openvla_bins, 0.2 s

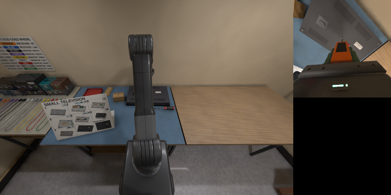R 14 -148 925, 0 71 70, 72 -49 49, 42. Base. Head 0 45. Camera 757, 0 -71 -71

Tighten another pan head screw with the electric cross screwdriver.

128 128 128 129 128 128 74 128 128 128 128 128
